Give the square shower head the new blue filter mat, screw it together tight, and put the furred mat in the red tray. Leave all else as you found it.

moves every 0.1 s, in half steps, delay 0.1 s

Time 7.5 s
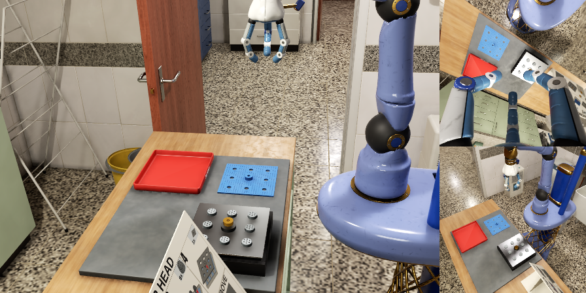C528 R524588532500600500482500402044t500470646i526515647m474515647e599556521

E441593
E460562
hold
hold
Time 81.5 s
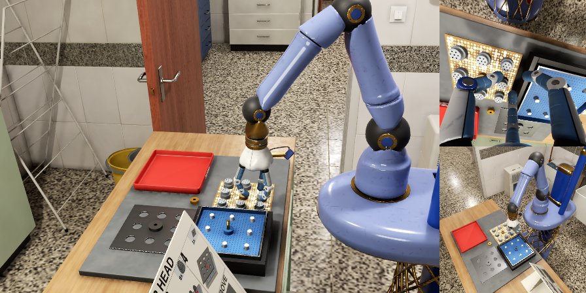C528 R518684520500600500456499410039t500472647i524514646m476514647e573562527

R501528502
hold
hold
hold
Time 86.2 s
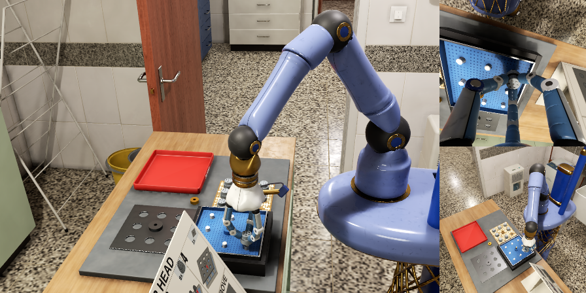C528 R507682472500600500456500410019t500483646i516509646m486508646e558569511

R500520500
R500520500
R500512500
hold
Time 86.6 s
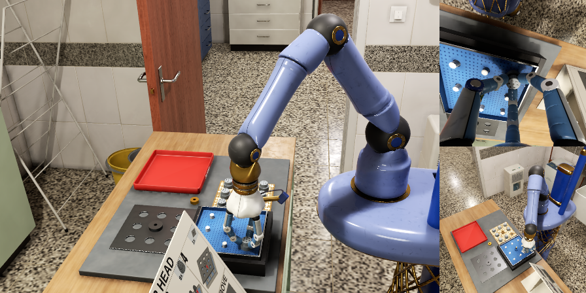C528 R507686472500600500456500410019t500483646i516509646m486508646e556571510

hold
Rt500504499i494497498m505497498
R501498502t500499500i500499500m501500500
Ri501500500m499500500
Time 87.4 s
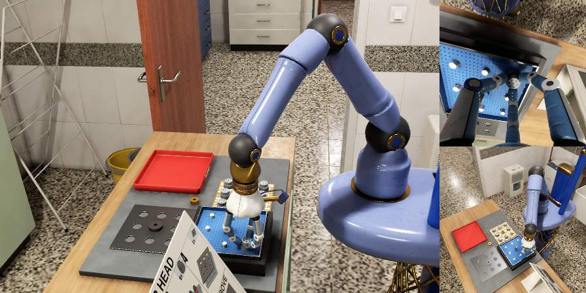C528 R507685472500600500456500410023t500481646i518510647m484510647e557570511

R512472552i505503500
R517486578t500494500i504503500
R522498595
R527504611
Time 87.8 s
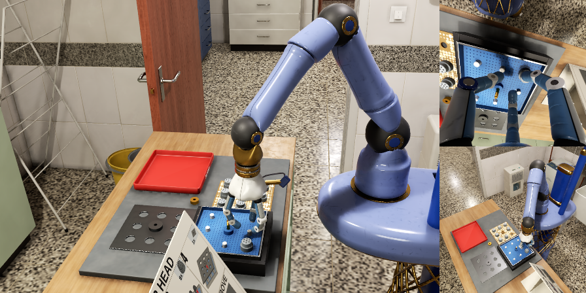C528 R509679482500600500456500410038t500473646i523513646m477513647e564566516

R529504621
R529502625
R528504623
R528504619
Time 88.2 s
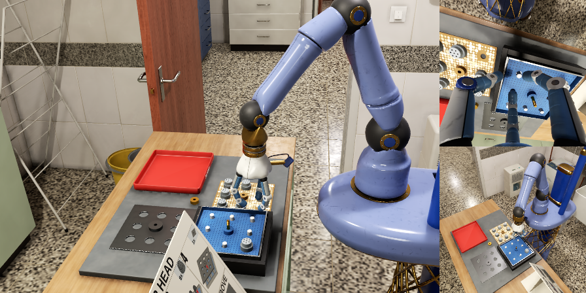C528 R515680506500600499456499410039t500472646i524514647m476514647e573562523

R527506611
R524520599
R518536581
R511546550
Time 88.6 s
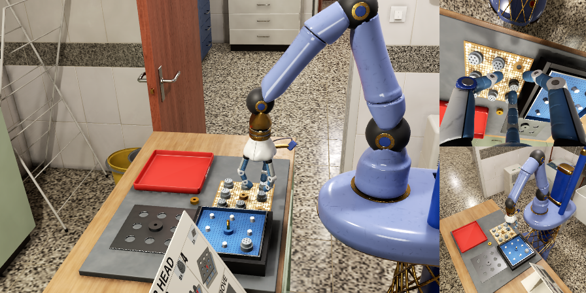C528 R520682529500600499456499410040t500472646i524514647m476514647e577561529

R504546520503500501500
R501530502
hold
hold
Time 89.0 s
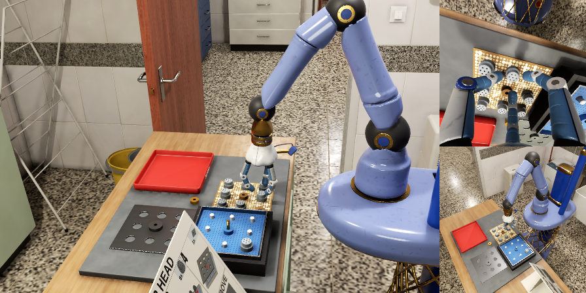C528 R522690536500600499456499410040t500472646i524514647m476514647e572563533

hold
hold
R498510501t500504500i496497500m505498500
R501520502
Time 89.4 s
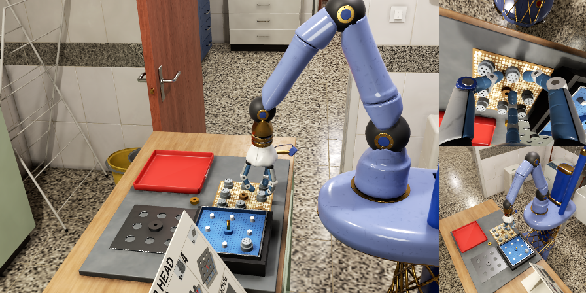C528 R522691536500600500456500410040t500472646i524514647m476514647e572563533

R501522502t500504500i496497500m505497500
R500518500t500504500i495498500m505497500
R499510498t500504500i495498500m504497500
R500504500t500504500i495498500m505497500
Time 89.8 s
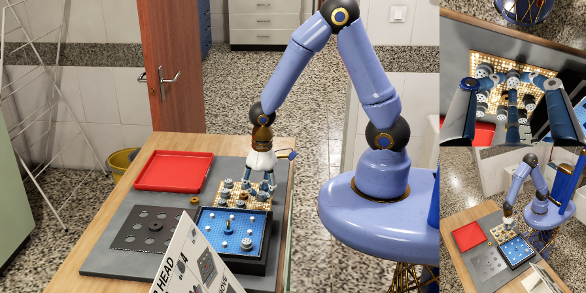C528 R522695536500600500456500410029t500477646i520511647m481511647e568565534

Rt500504500i495497500m505497500
Rt500504500i495497500m505497500
Rt500501500i498498499m503498499
Rt500504498i494496496m507496496
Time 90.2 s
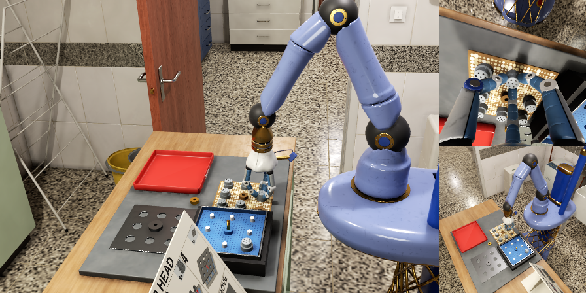C528 R522695536500600500456500410020t500481647i516509648m485509648e568565534

Rt500507496i490494493m511494493
R500496500t500509495i488494493m512494493
R500478500t500508496i488494494m511494494
R499454498m510494495
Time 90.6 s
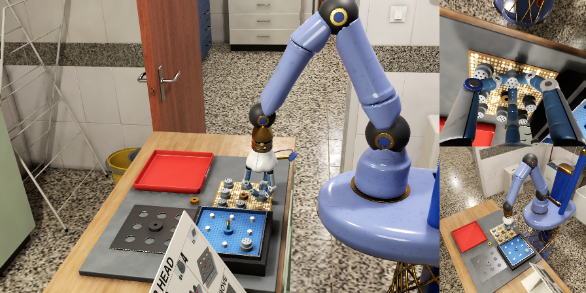C528 R522694536500600500456500410019t500482646i516509646m486508646e568565534

R499430492
R496420482
R488438453
R481464421
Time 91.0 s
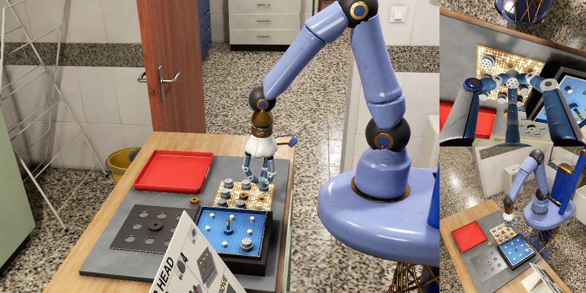C528 R521680533499600500456500410019t500482646i515509646m486508646e578560530

R475484398
R472492386
R470496378
R469498376
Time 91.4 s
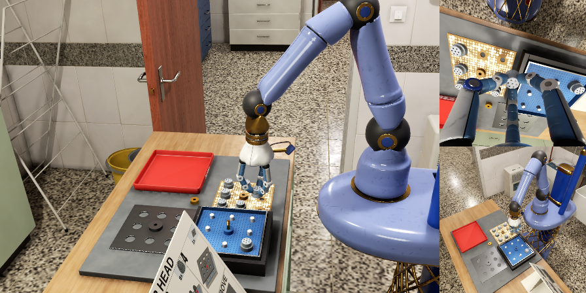C528 R516677512500600501456500410019t500482646i515509646m486508646e577560524

R472498388
R477500408
R485510430
R489516455
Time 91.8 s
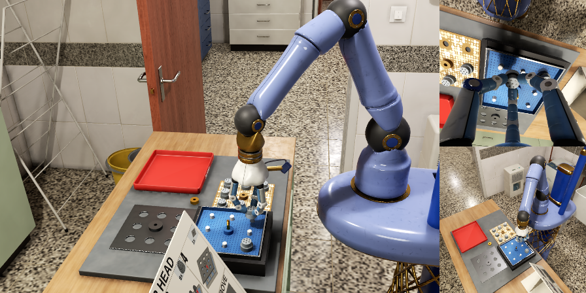C528 R511677490500600501456501410019t500482646i515509646m486508646e569563519

R495512478
hold
hold
hold
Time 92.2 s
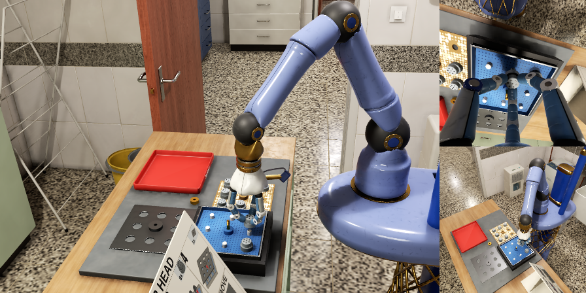C528 R510679486500600500456500410019t500482646i515509646m486508646e565565517

hold
R500512500
R499524498499500498500
R499528498
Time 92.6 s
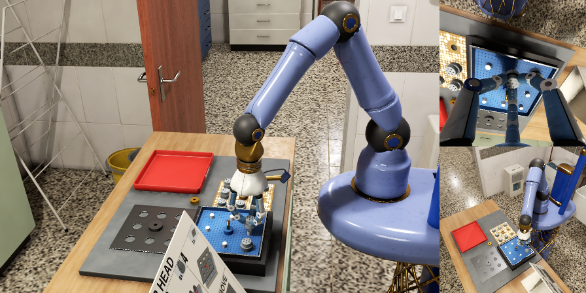C528 R510681485500600500456500410019t500482646i515509646m486508646e564565517

R500524500
R502520499
R500518500
R500512500
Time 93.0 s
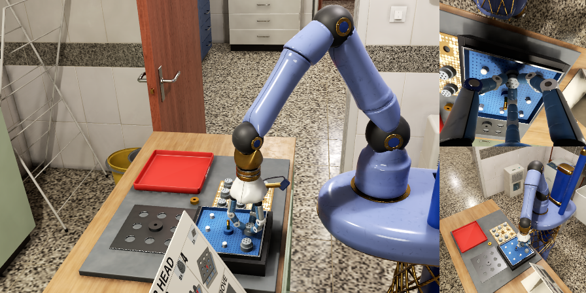C528 R510686485500600500456500410019t500482646i515509646m486508646e561567517

hold
Rm511495494
hold
Rt500506498i491496496m508496496
Rt500502499i497499499m503499499
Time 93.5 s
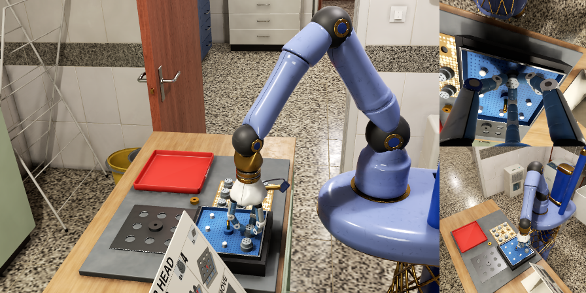C528 R510687485500600500456500410019t500482646i515509646m486508646e560568516

R501498502t500499500i501500500m499500500
Rt500499500i501501500m499500500
R500496500t500498500i502501500m498501500
R500478500t500498500i502501500m498501500
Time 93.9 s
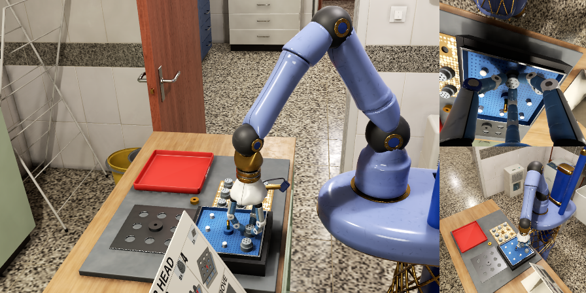C528 R510686485500600500456500410022t500480646i517510647m484509647e560568516

R502462504t500494500i505503500m494503500
R508462527t500493500i507504500m492505500
R512472552t500495500
R517486578
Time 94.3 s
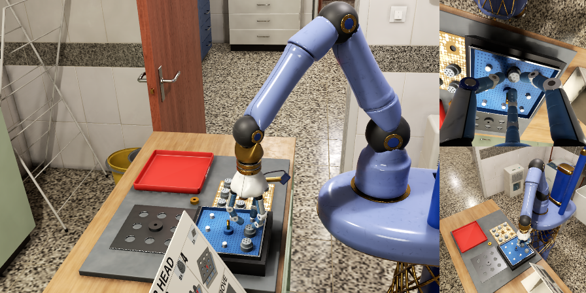C528 R510681487500600500456500410032t500475646i521512647m480511647e565565518

R522498595
R527504611
R527504621
R530502627502500499500
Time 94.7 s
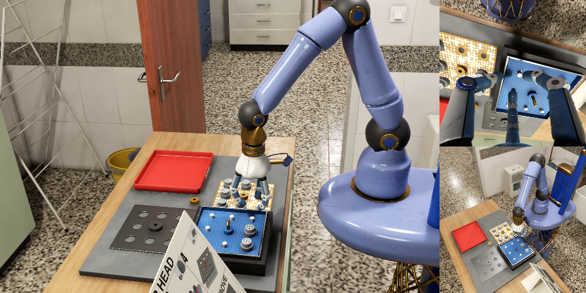C528 R514679506500600499456499410040t500473646i524514647m476514647e572562523

R529502625
R528504619
R528508612
R525520601
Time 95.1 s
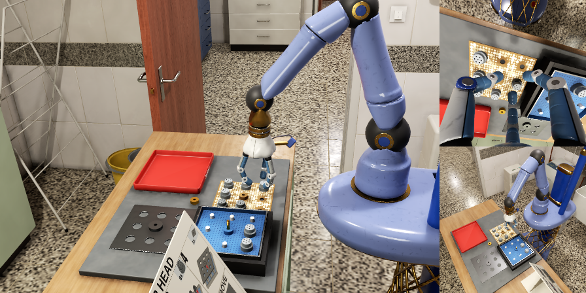C528 R520680532500600499456499410040t500473646i524514647m476514647e578560529

R519534583
R511546550
R504546520
R502530504503500501500
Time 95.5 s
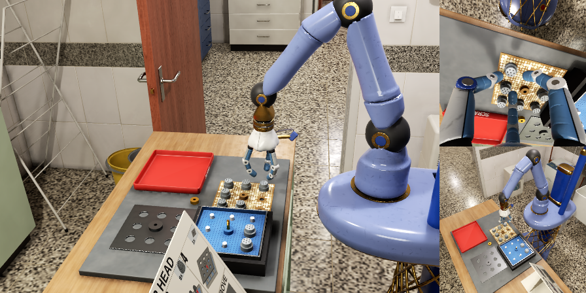C528 R524687549500600499456499410040t500473646i524514647m476514647e576562536

R500512500
hold
hold
hold
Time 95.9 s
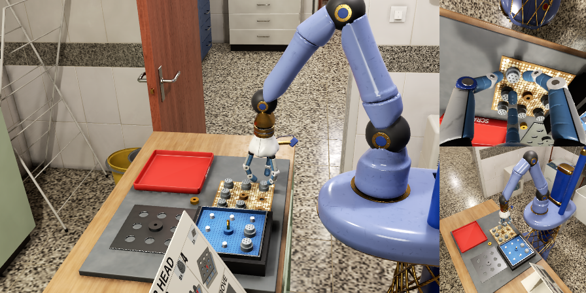C528 R525691550500600500456500410040t500473646i524514647m476514647e573564538

R500508500t500504501i495497500m505497500
R502518499
R500522500t500504500
R500520500t500506500i495497500m505497500
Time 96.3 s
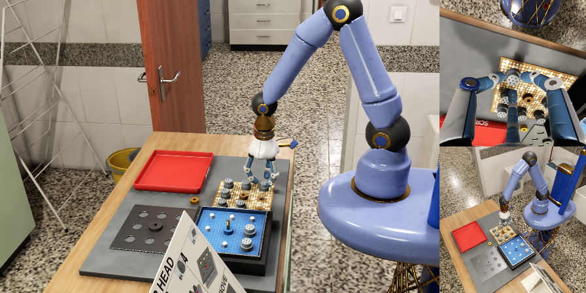C528 R525693549500600500456500410032t500476647i521512647m479512647e572564538

Rt500506500i495497500m505497500
Rt500505500i495497500m505497500
Rt500506500i495497500m505497500
Rt500502499i498499499m502499499
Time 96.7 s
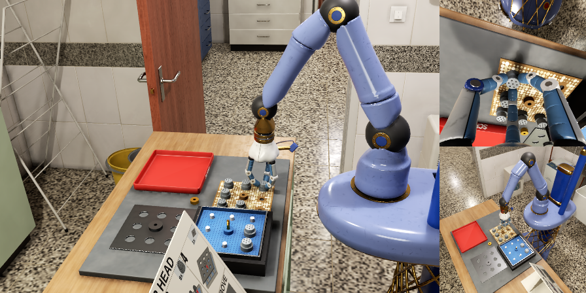C528 R525695550500600500456500410022t500481647i516509647m484509647e570565539

Rt500504498i494497497m506497497
Rt500507496i490494494m510494494
Rt500509496i488493494m512493494
R500496500
R500478500
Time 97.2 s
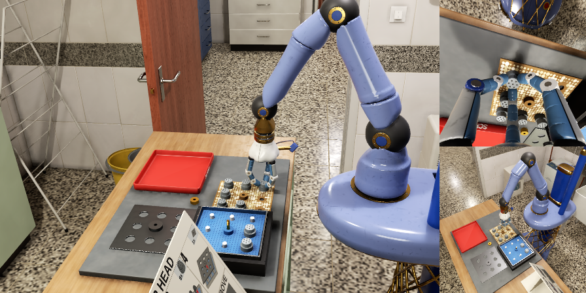C528 R525695550500600500456500410019t500483646i515509647m485508646e570565539

R500456500
R499432494
R496420482
R487436451
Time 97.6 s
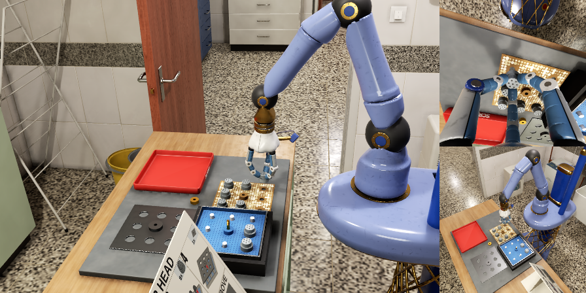C528 R525684549500600500456500410019t500483646i515509647m485508646e576562536

R479462422
R473484398
R472494386
R470498378
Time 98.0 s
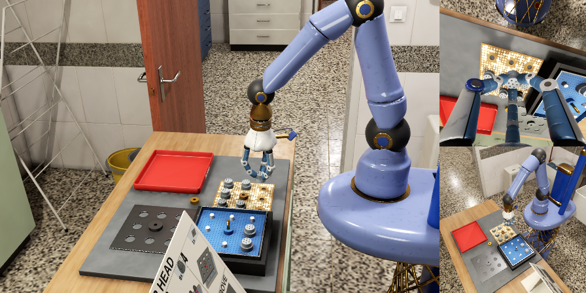C528 R520677532500600501456501410019t500483646i515509647m485508646e581559528

R469498376
R472498388
R478500405
R484508433
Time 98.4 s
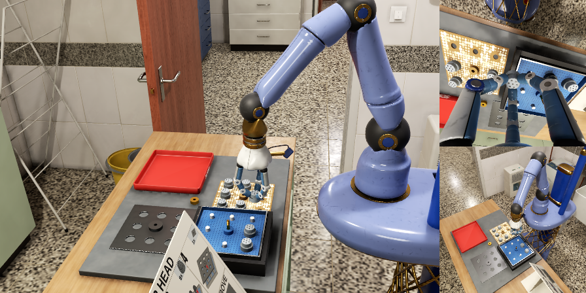C528 R514677508500600501456501410019t500483646i515509647m485508646e575561524

R489516455
R494514476
hold
hold
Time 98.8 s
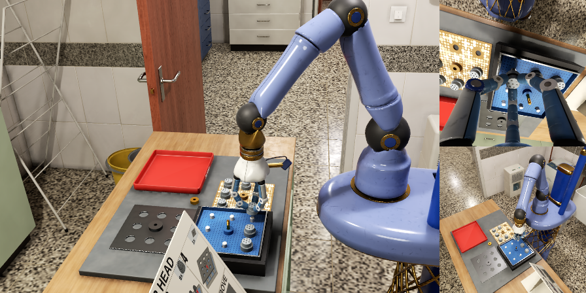C528 R512679499500600501456501410019t500483646i515509647m485508646e570563521

hold
hold
R500512500
R501524502
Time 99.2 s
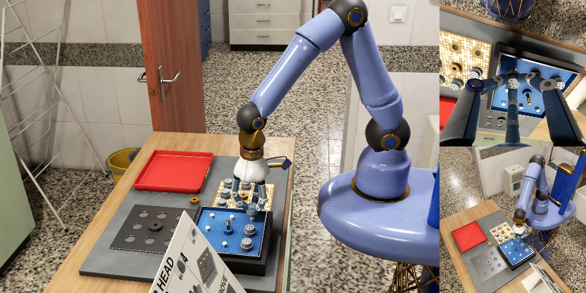C528 R512679499500600500456500410019t500483646i515509647m485508646e570563522

R500526500
R502522499
R502520499
R501520502
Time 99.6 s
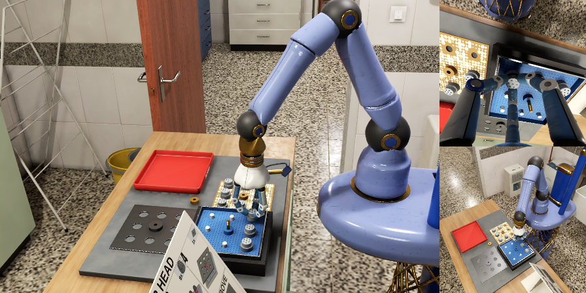C528 R513684499500600500456500410019t500483646i515509647m485508646e566564522

hold
R500504500
hold
hold
Rt500504498i495496497m506497497
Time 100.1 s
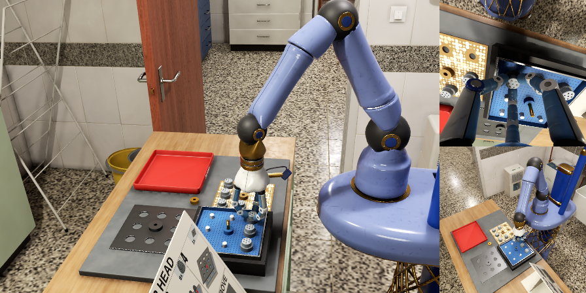C528 R513686499500600500456500410019t500483646i515509646m485508647e565565522

R501498502t500501500i499500500m501500500
Rt500499500i501501500m499500500
R500496500t500498500i501501500m499501500
R500478500t500497500i502501500m498501500
R500462504t500497500i502501500m498501500
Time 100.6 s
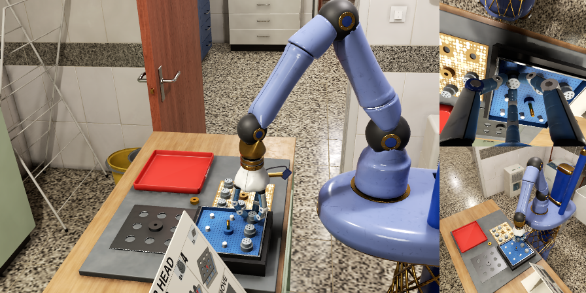C528 R513686499500600500456500410022t500481647i517510647m483509647e565565522

R494462527t500492500i507504500m493504500
R486476552
R478492575
R475504587t500498500
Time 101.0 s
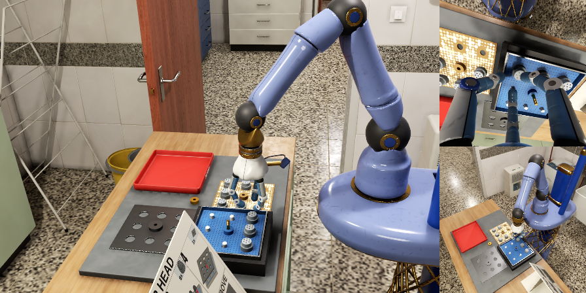C528 R511679505500600500456500410035t500474647i522513647m478512647e570563523

R476522589t500499500
R478538580
R485548550
R494548522
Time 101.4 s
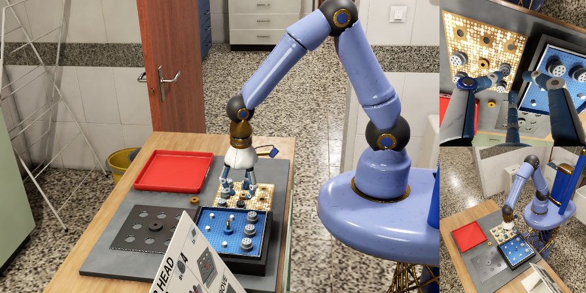C528 R506684522500600500456500410039t500472647i524514647m476514647e565566530

R500532504
hold
hold
hold
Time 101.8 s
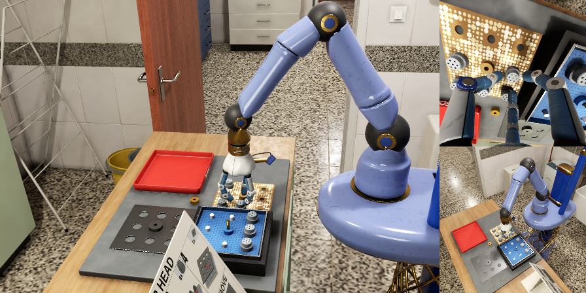C528 R505691525500600500456500410039t500472647i524514647m476514647e561568532

hold
R500510500t500503500i497498500m503498500
R500520500t500505500i495497500m505497500
R500524500t500505500
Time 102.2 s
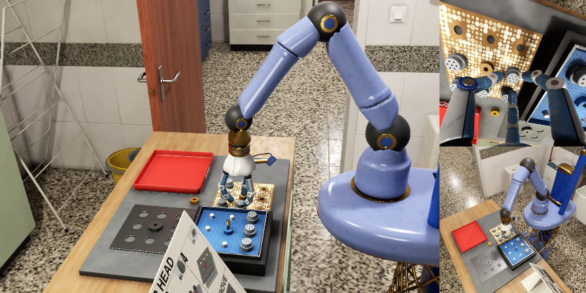C528 R505692525500600500456500410037t500474647i523513647m477513647e560569532

R500520500t500505500i495497500m505497500
R500510500t500505500i495497500m505497500
Rt500505500i495497500m505497500
Rt500505500i495497500m505497500
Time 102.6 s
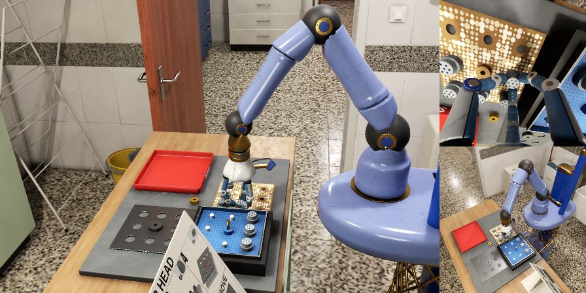C528 R505695525500600500456500410023t500480647i517510647m483510647e558570532

Rt500501499i499499499m502499499
Rt500504498i495497497m506497497
Rt500507496i491494494m510494494
Rt500509496i488493494m512493494
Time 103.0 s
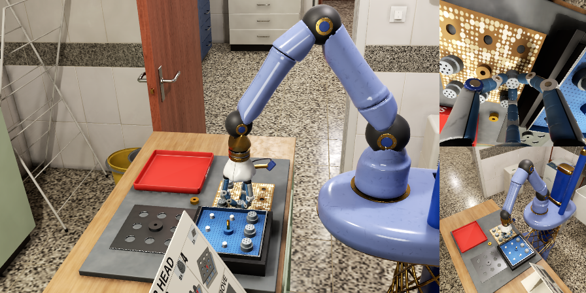C528 R505695525500600500456500410020t500481647i516509647m485509647e558570532

R500496500
R500478500
R500456500
R500434500
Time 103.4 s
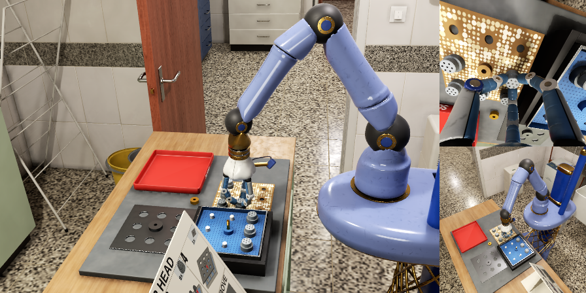C528 R505692525500600500456500410019t500482646i515509647m486508647e559570532

R499422494
R493428470
R487444440
R478468416
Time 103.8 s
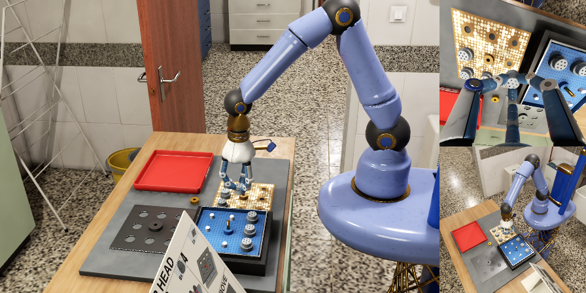C528 R504677521499600500456500410019t500482646i515509647m486508647e568564530

R474486402
R473496389
R473498383
R473498383
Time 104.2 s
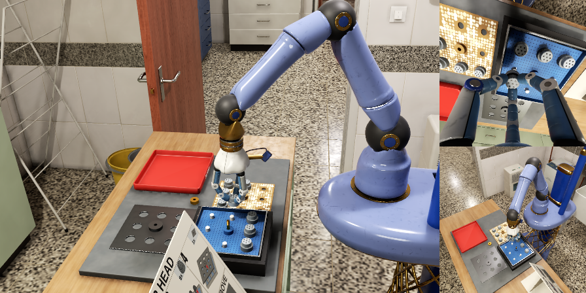C528 R499674499500600501456501410019t500482646i515509647m486508647e564566523

R473498389
R478502409
R484508433
R491520460
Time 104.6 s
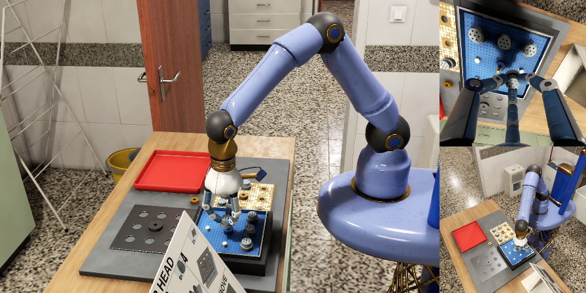C528 R494675478500600501456501410019t500482646i515509647m486508647e555571515

R496528482
R498520495498500501500
R500508500
R500500500498500501500
